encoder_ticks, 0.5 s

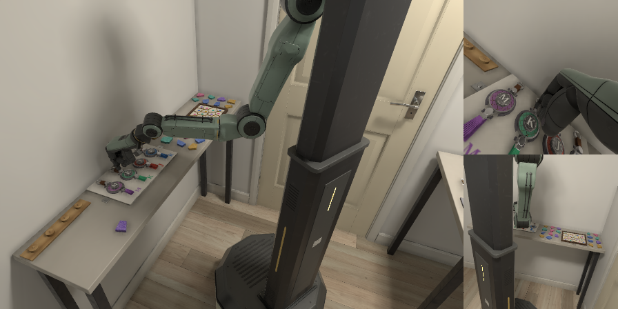R joints -56 11 82 -13 -48 18, 442 505 44, 13 12 -98, 72 67 18, 0, tips 27 53 96, 23 59 150, 8 52 90, -13 48 80. Torso joints 793. Base. Camera -522 680 787, 64 -48 -60, -58 -81 3
1409,2176,2981,1896,1507,2255,0,27,53,96,23,59,150,8,52,90,-13,48,80,793,0,0,2048

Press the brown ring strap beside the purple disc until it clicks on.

1325,2229,2899,1812,1508,2374,0,28,53,96,23,57,149,8,52,90,-13,48,80,794,0,0,2048
